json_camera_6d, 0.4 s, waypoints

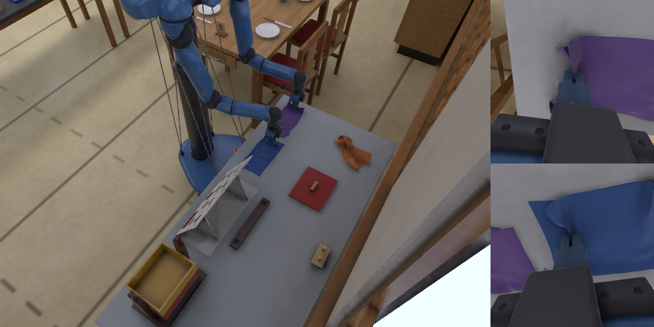R 147 -115 1932, 0 58 82, -55 68 -48, 2. L 293 -331 2078, 0 58 82, -55 68 -48, 3. Base. Camera 1531, 0 -58 -82
{"right": {"position": [0.147, -0.115, 1.932], "rotation": [0.835, 0.449, -0.319, -0.550, 0.684, -0.479], "gripper": 0.002}, "left": {"position": [0.293, -0.331, 2.078], "rotation": [0.833, 0.450, -0.322, -0.553, 0.681, -0.480], "gripper": 0.003}, "base": [0.000, 0.000, 0.000]}

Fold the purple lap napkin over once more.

{"right": {"position": [0.147, -0.119, 1.928], "rotation": [0.835, 0.449, -0.318, -0.550, 0.684, -0.479], "gripper": 0.000}, "left": {"position": [0.293, -0.335, 2.070], "rotation": [0.833, 0.450, -0.322, -0.553, 0.681, -0.481], "gripper": 0.006}, "base": [0.000, 0.000, 0.000]}
